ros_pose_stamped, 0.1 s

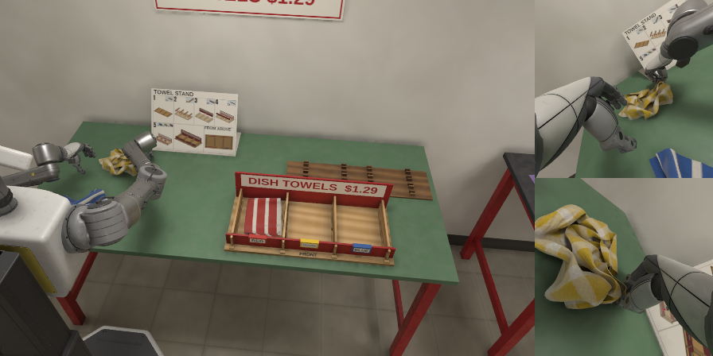R 848 -27 18, 18 -10 -98, 73 68 7, 0, tips 17 43 134, 27 54 136, 7 46 132, -11 52 131. L 649 147 147, 21 -14 -97, -97 6 -22, 69, tips 12 -8 134, 25 -93 135, 6 -94 135, -12 -94 132. Base. Camera -593 -746 1363, 71 7 -70, 11 -99 1
right_pose: {position: {x: 0.8482, y: -0.0274, z: 0.0178}, orientation: {x: 0.402, y: 0.910, z: -0.008, w: 0.102}}
right_gripper: {position: 0.0000}
right_thumb: {thumb_x: 0.0173, thumb_y: 0.0431, thumb_z: 0.1344}
right_index: {index_x: 0.0271, index_y: 0.0540, index_z: 0.1357}
right_middle: {middle_x: 0.0069, middle_y: 0.0461, middle_z: 0.1323}
right_ring: {ring_x: -0.0112, ring_y: 0.0515, ring_z: 0.1311}
left_pose: {position: {x: 0.6491, y: 0.1474, z: 0.1467}, orientation: {x: -0.676, y: 0.726, z: -0.124, w: 0.029}}
left_gripper: {position: 0.0690}
left_thumb: {thumb_x: 0.0117, thumb_y: -0.0084, thumb_z: 0.1338}
left_index: {index_x: 0.0249, index_y: -0.0931, index_z: 0.1355}
left_middle: {middle_x: 0.0064, middle_y: -0.0941, middle_z: 0.1353}
left_ring: {ring_x: -0.0115, ring_y: -0.0943, ring_z: 0.1315}
base: {forward: 0.0000, left: 0.0000, turn_left: 0.000}

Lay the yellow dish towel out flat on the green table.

right_pose: {position: {x: 0.8466, y: -0.0294, z: 0.0232}, orientation: {x: 0.402, y: 0.910, z: -0.007, w: 0.102}}
right_thumb: {thumb_x: 0.0213, thumb_y: 0.0751, thumb_z: 0.1195}
right_index: {index_x: 0.0195, index_y: 0.0342, index_z: 0.1261}
right_middle: {middle_x: 0.0056, middle_y: 0.0420, middle_z: 0.1296}
right_ring: {ring_x: -0.0112, ring_y: 0.0517, ring_z: 0.1308}
left_pose: {position: {x: 0.6491, y: 0.1475, z: 0.1467}, orientation: {x: -0.676, y: 0.726, z: -0.124, w: 0.029}}
left_gripper: {position: 0.0692}
left_index: {index_x: 0.0250, index_y: -0.0925, index_z: 0.1355}
left_middle: {middle_x: 0.0065, middle_y: -0.0946, middle_z: 0.1353}
left_ring: {ring_x: -0.0116, ring_y: -0.0941, ring_z: 0.1315}
base: {forward: -0.0001, left: 0.0000, turn_left: 0.000}
